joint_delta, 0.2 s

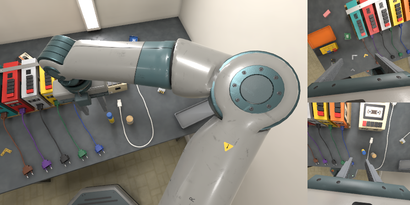R joints 126 31 -115 113 117 -75 62, 524 -135 193, -1 -1 -100, 15 -99 1, 50. L joints 112 55 -87 112 -70 105 -120, 515 306 249, 0 0 -100, 0 -100 0, 128. Torso joints 576. Camera 288 -272 729, 42 -11 -90, -10 -99 8

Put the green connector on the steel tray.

R468404518423508518500500 L501499500500501501501500
